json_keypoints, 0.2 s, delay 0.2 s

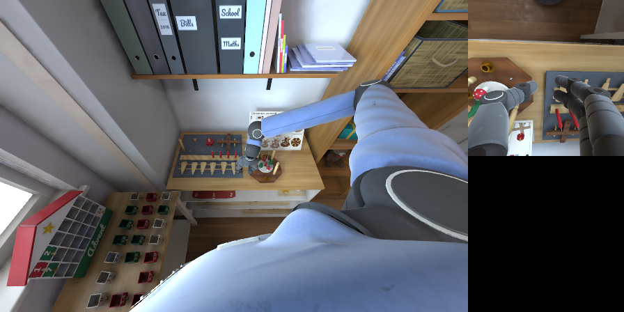R 576 -307 128, 16 2 -99, 41 91 8, 31, tips 0 -27 177, 15 26 178, -15 26 178. Base. Head -23 53. Camera 124 -38 980, 55 -23 -80, -39 -92 0
{"arm": {"points": [556.9, -308.4, 246.0, 565.2, -329.5, 125.5, 585.9, -283.6, 129.5], "thumb": [0.0, -27.3, 176.6], "index": [15.2, 25.8, 177.9], "middle": [-15.2, 25.7, 178.1]}, "base": [0.0, 0.0, 0.000], "head": [-0.403, 0.926]}

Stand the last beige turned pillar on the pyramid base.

{"arm": {"points": [648.1, -218.1, 244.6, 659.4, -242.4, 125.0, 657.6, -192.5, 125.1], "thumb": [0.0, -27.0, 176.2], "index": [15.2, 25.7, 178.0], "middle": [-15.2, 25.3, 178.6]}, "head": [-0.401, 0.925]}
